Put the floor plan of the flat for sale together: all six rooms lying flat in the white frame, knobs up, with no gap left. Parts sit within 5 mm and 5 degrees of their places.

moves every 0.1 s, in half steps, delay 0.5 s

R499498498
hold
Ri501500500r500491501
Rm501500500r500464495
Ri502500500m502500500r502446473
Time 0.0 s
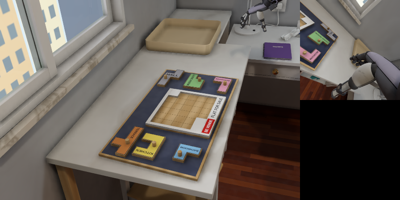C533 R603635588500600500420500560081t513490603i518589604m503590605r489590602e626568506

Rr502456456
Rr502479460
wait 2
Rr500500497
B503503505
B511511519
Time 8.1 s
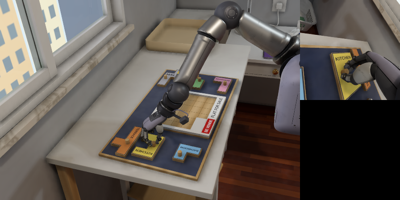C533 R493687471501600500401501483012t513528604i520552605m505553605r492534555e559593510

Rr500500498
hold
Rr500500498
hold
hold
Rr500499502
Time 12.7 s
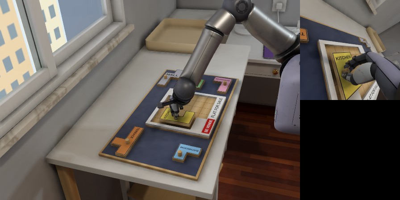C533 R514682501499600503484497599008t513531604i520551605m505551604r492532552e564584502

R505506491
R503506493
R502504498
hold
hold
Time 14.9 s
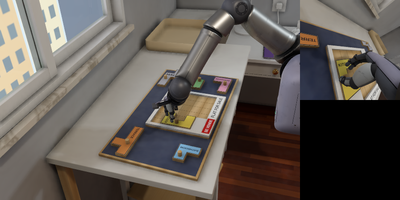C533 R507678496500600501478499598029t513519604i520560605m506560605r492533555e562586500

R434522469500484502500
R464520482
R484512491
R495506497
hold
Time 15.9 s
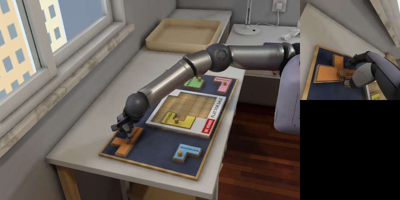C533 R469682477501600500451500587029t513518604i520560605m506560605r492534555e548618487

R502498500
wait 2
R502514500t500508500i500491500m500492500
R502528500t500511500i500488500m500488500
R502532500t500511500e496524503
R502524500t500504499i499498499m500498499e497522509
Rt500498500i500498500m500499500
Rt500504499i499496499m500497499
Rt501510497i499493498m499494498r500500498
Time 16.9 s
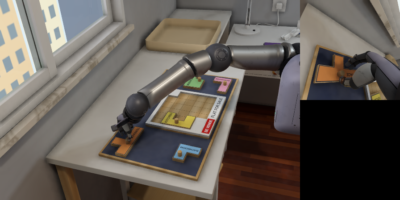C533 R469683477500600500451500587022t513522604i520556606m506557605r492534555e548619487

Rt501515495i499492497m499492497
Rt501512496i499494498m499494498r500500497
Rt501509498i499496499m500496499
Rr500500498
Rm500496498r500500498
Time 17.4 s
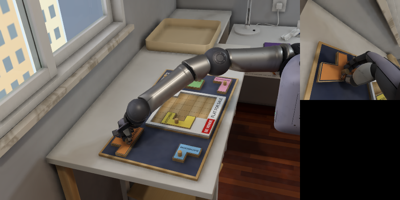C533 R469687477500600500451500587010t513527604i520549605m506550605r492534555e547622488

Rt501509497i499495498m500495498r500500498
hold
Rt501510497r500500498
Rr500501498
Rr500499501
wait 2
Rr500499502
Rr500499501
Rr500499501
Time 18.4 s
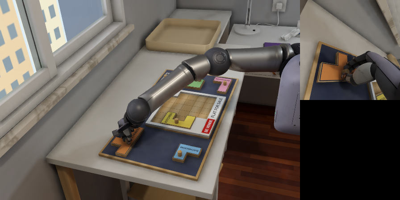C533 R469687477500600500451500587008t513528604i520548605m505549605r492534549e547622488

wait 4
R500482500
R502464500502498500500
R505442503504490501500
R510432510504478501500
R518440523506456501500
R526458536506436501500e532408596
R537476549504412501500e543412623
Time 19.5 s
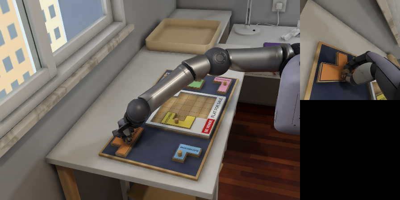C533 R469686477500600500450500587008t513528604i520548605m505549605r492532552e547620488

R544488557502396500500e554428641
R551494560500386500500e564448647
R553498560500384500500e569474646
R550498556500390500500e567498635
R544498553500396500500e563520621
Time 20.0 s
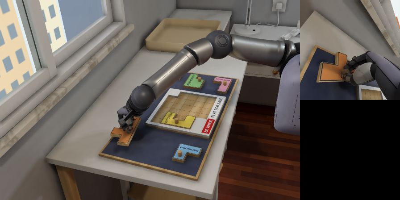C533 R471676480499600504434497575008t513528604i520548605m505549605r492532552e550608496

R539498550500404500500e560546614
R535498549500408502500e555578610
R535498549500410502500
R535498553500406502500
R538498556500400502500
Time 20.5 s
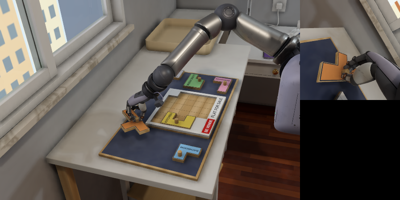C533 R481675494497600503400497503008t513528604i520548605m505549605r492532552e565599530

R542498558500392502500
R545496561498384502500
R545496561498380502500
R545496561498378502500
R545498559498380500500e450532458
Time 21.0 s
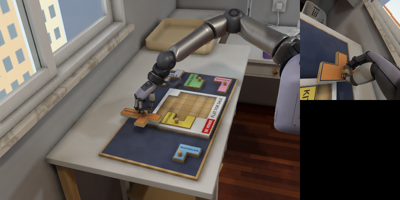C533 R488675504496600500418497443008t513528604i520548605m505549605r492532552e574616548

R544502557500384500500
R541508552500396500500
R534516543502412500500
R525522528502438500500
R515522516502462500500
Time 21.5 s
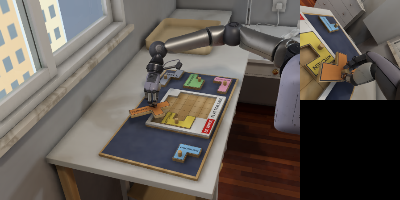C533 R496675517497600497484496401008t513528604i520548605m505549605r492532552e571626547

R507516507502480500500
R504508501
hold
hold
R502498498502500500500
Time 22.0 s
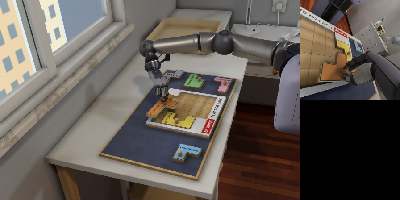C533 R503678527499600494544495410008t513528604i520548605m505549605r492532552e563629538

hold
R502500498
R501506496502502502500
R503510495501502506500
hold
R504504497
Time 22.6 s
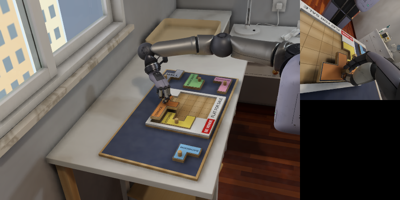C533 R504680528500600495550496413008t513528604i520548605m505549605r492532552e562630538

hold
hold
hold
hold
hold
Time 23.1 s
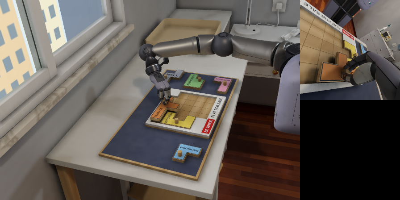C533 R504681527497600496549497413008t513528604i520548605m505549605r492532552e563630539

R502500500
R500504500
R500508500
R499510496
R499510494
R499510492500498500500
R499510494
R499510496
hold
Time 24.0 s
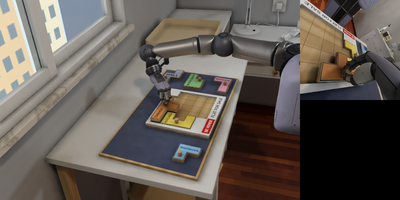C533 R504682528497600495549497413008t513528604i520548605m505549605r492532552e563631539

hold
hold
hold
hold
hold
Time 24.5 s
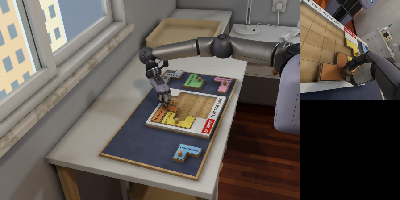C533 R504685527498600495550497413008t513528604i520548605m505549605r492532552e562632538

R501500496
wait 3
R499498496t501507498i499497499m500497499r500499501
Rt500502500i500499500m500499500r500499500
R499496496t500499500i500501500m500501500r500501500
R501494496t500498500i500502500m500503500r500501499
R501488496502500500500t500497500i500504500m500504500
R502478500t500495500i500507500m500507500r500500501
R510466509504502497500t500491500i500510500m500509500r500501502
R522460523506504497500t500494500r500501503
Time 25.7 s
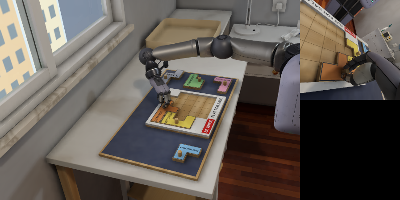C533 R504685527498600495550497413009t513527604i520549605m505549606r492531552e562632538

R543466550506506497500
R566476578506508497500r500501502
R587486607504510497500e586494575
R605494626504512497500
R612496637502512498500
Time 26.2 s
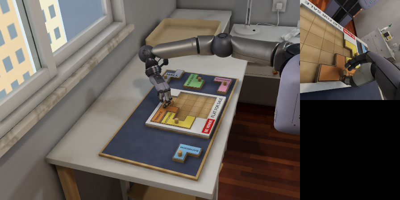C533 R505681528498600497549498413027t513519605i520559605m505559605r492533554e564630540

R615498639502514500500
R612498637502514500500
R608502632502512500500
R594510614500510500500
R576516591500508500500
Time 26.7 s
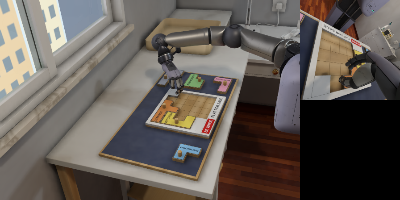C533 R519678546500600500544500410030t513518604i520561605m505561606r492534556e575627551

R550518556
R528518532
hold
R505506503
hold
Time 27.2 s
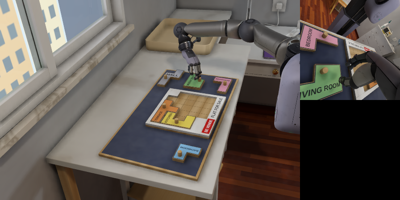C533 R540679573500600500536500407030t513518604i520561605m505561606r492534556e593627560

hold
hold
R500516498t500509500i500492500m500491500e500514500
R502530498t500512500i500488500m500488500
R502534498t500509500i500491500m500491500
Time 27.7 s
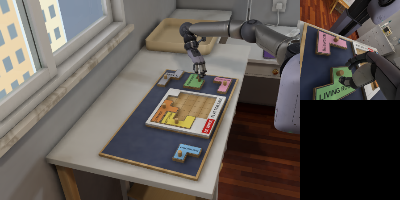C533 R545682579500600500534500406030t513518604i520561605m505561606r492534556e595628561

R500524498t500505498i500497499m500497498r500500499
Rt501510497i499496499m500496498r500500498
Rt501516495i499493498m500493497r500500497
Ri499493498
Rr500500498
Rr500500498
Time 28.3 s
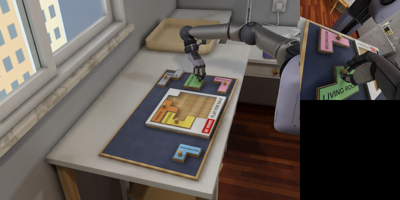C533 R545687579500600500534500406011t513528605i520551605m505551605r492534555e595631561

Rr500500498
Rr500500498
hold
Rr500500498
hold
hold
Rr500499502
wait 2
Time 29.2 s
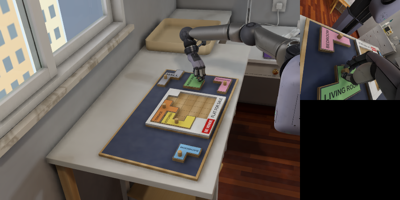C533 R545687579500600500534500406007t513530604i520550605m506549605r492534549e595631560

Rr500499502
hold
Rr500499501
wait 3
R502484498
R501466496500502502500
R501442492501510504500
R502430486501522506500
R500438474501544508500
R498458464502566510500
R494478452503588508500
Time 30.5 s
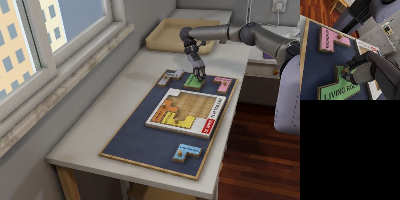C533 R545687579500600500534500406007t513530604i520550605m506550605r492532552e595631560

R493488444501604506500
R491494437501614504500
R491496435498618502500
R491498435498618502500
R489498435498618502500
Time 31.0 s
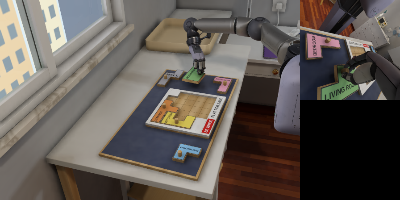C533 R545676576496600502515503401007t513530604i520550605m506550605r492532552e604626563

R489498435498618502500
R489496435498618502500
R489498435498618502500
R487498435498618502500
R487498435498620502500
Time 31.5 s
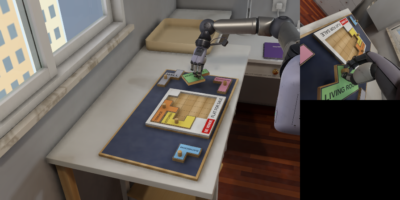C533 R543675564498600508436505423007t513530604i520550605m506550605r492532552e630629563

R485496438501620504500
R486496440501620504500
R486496442503620504500e383478516
R486498442501618504500e361484507
R488502443501614504500
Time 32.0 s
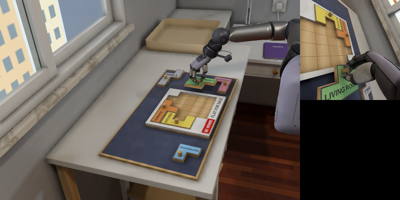C533 R542676551505600507400505494007t513530604i520550605m506550605r492532552e635630562

R490512451500598502500
R493520461502578502500
R498522474502552500500
R499520484502530500500
R501514492500514500500
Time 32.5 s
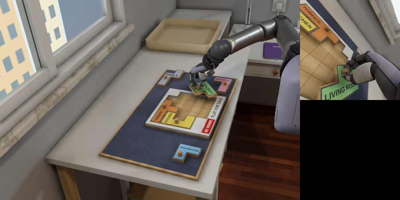C533 R540675541508600503423504563007t513530604i520550605m506550605r492532552e619627564

hold
hold
hold
hold
R501500496502502500500
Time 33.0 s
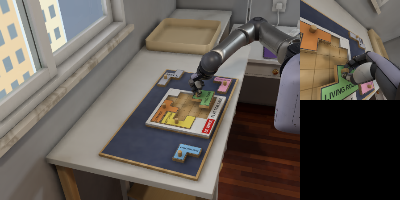C533 R538679533507600500465502594007t513530604i520550605m506550605r492532552e599626562

R501502496506504497500
R503506493508506497500e478492492
R501508496
R501508496
R500508498
R502510498
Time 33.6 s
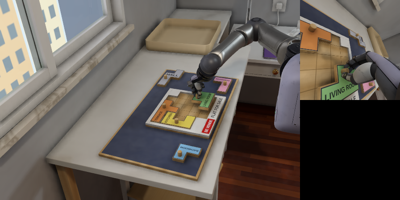C533 R538680533507600501467502594007t513530604i520550605m506550605r492532552e598627561

R506510499
R508508501
R511508502
R508508501
R506508501
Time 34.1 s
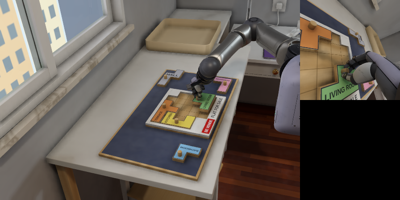C533 R538682532508600503469500595007t513530604i520550605m506550605r492532552e596626561

R502506500
hold
hold
hold
Rt501510497i499495498m500495498r500499501
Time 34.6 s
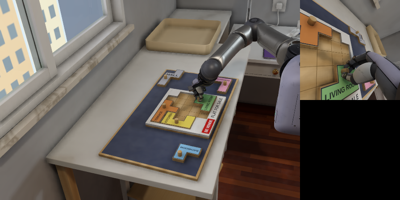C533 R540684533508600503469500595007t513530604i520551605m506550605r492532552e597627561

Rt500503499i500498499m500498499
R502496498t500499500i500501500m500501500r500501500
R502494498t500498500i500502500m500502500r500501499
R502486498t500497500i500504500m500504500
R502480500498500502500t500496500i500504500m500505500
R509470507499506506500t500491500i499509500m500509500r500501502
R521466519497514509500i499506500
R544470543498532511500r500501503
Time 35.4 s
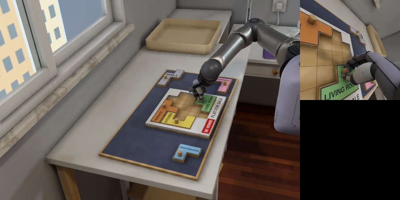C533 R540685533508600503469500595010t513529604i521552605m506551605r492531553e597627561

R564478566498548511500t500497500r500501502
R586488591499566508500
R601494605501576508500
R608500612501582504500
R605502608502582502500
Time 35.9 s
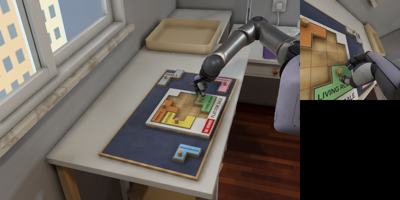C533 R543679536505600501475500597028t513520604i520560605m506560605r492533554e603625562

R591510594502570500500
R574516575502556498500
R547520549500536500500
R527518528500522500500
R512512510
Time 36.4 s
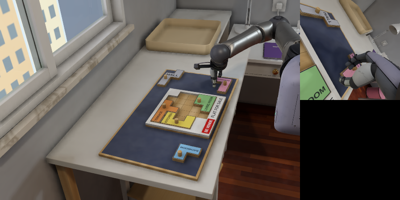C533 R562678556500600500525500597030t513518604i520560605m506561605r492533556e625628564

hold
hold
R500500498
hold
hold
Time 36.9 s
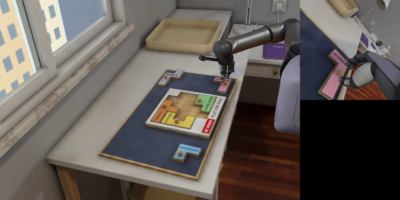C533 R572682567500600500550500586030t513518604i520561605m506561605r492533556e633630562

hold
hold
R498498498
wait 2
R496514499t500509500i500492500m499492500
R496528499t500512500i500489500m499488500
R496532499i500489500m500489500
R498524498t500505499i500498499m500498499
Rt501509497i499497499m500497498r500500498
R500506500t501514495i499495498m500494497
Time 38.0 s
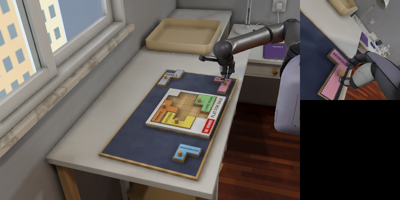C533 R572682567500600500551500586027t513520605i520559605m506559605r492533556e633630562

R500502500t501511496i499495499r500500497
Rt500508497i500497499m500495498
Rt501510497i499497499m499494498r500500498
Rt501512496i499496499r500500498
Rt501513496r500500498
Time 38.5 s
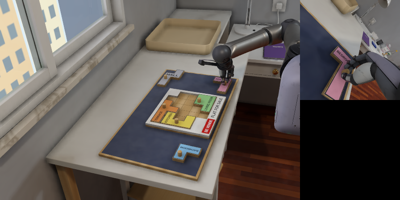C533 R571687567500600500550500586008t513530604i520549604m505551605r492533554e632631562

Ri499495498m500493497r500500498
Rr500500498
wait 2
Rr500499502
Rt501513495
hold
Rr500499502
hold
Rr500499501
hold
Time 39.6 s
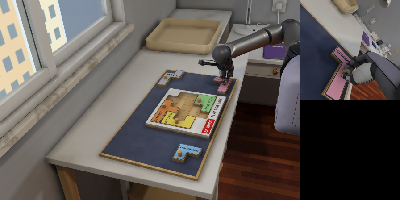C533 R571687567500600500550500586007t513530604i519549604m505551604r492533550e632631562

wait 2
R500484498
R499466496502498500500
R492444487502490500500
R479432471504478501500
R458440444504454501500
R437458415504428501500
R416478388502404502500
R403490370500388502500
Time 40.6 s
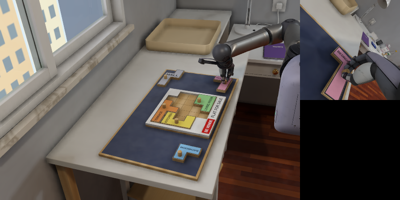C533 R571683567500600500549500587007t513530604i519549604m505551605r492531552e632630562

R395496360500378502500e424484507
R392500356500374500500e415490502
R392502356500374500500e417492500
R395506362498378500500
R411514379498396502500
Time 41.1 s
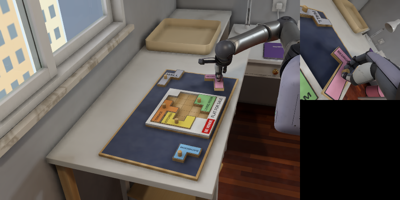C533 R560675553498600502510498599007t513530604i519549604m505551605r492531552e627628563

R429520403498416502500
R452524435498444502500
R474522464498468500500
R487514484
R495508493500494500500
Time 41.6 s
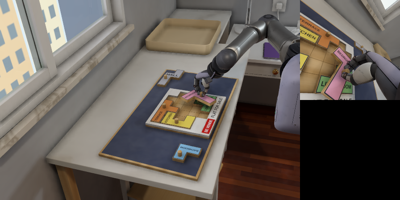C533 R538676523498600500427498568007t513530604i519549604m505551605r492531552e607625563

hold
R500500498
hold
hold
hold
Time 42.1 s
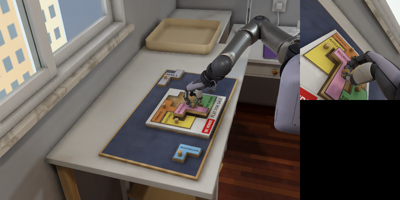C533 R531680515498600498412499547007t513530604i519549604m505551605r492531552e602625562

R501502496502496500500
R503506493504492501500
R503508493504492501500
hold
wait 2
R500498498
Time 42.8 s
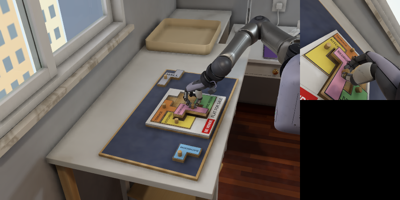C533 R531680515497600499411498546007t513530604i519549604m505551605r492531552e602625562

hold
R500498498502498498500
R500500498
hold
R500502498
R500504498
R500506498
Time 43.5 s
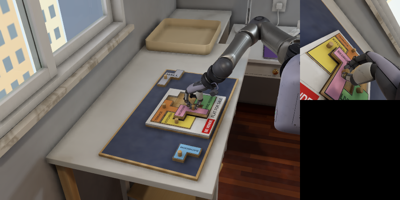C533 R532681514497600501410497543007t513530604i519549604m505551605r492531552e602626562

R500508498
R499510496
R499512496
R499514496
hold
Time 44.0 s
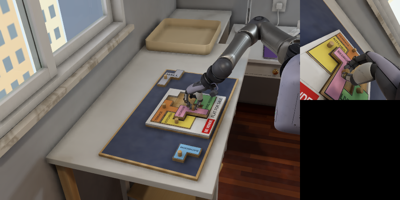C533 R532682514498600501410498543007t513530604i519549604m505551605r492531552e601626562

R502506498
hold
hold
hold
R500498498t501510497i499496499m500494498r500499501
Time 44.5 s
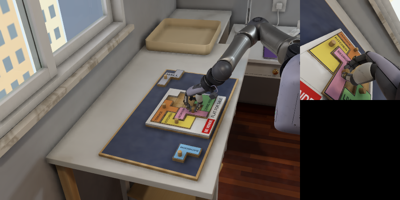C533 R531684514498600501410498543007t513530604i519549604m505551605r492531552e601627562

Rt500504499i500498499m500498499
R500496498t500499500i500501500m500501500r500501500
R500494498t500498500i500502500m500502500r500501499
R500488498t500497500i500503500m500503500
R499480496t500496500i500504500m500504500
R496470487500498498500t500492500i500507500m500507500r500501501
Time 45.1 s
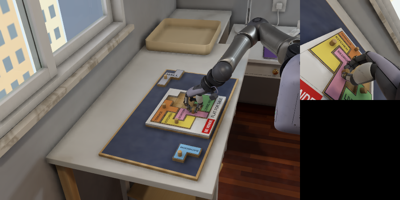C533 R532685514498600501410498543007t513530604i519549604m505551605r492531553e601627562

R491466469500492498500t500492500i500507500r500501502
R482470440500482498500t499494500i500506500r500502503
R472480409500472498500i501503500m500502500e427488476
R464490380499464496500i501502501e398488459
R456494359500458498500e383494445
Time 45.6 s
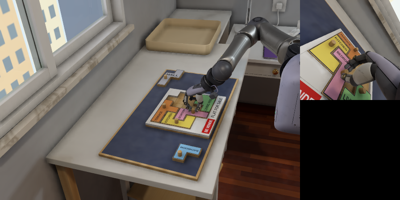C533 R531683514498600501410498543016t513526604i519553604m505555605r492532552e601626562

R454498348500454498500e379494431
R453500342500452500500e383496420
R455502343498452500500e395502416
R457502351498454500500e406502410
R462510373498460500500e423510418
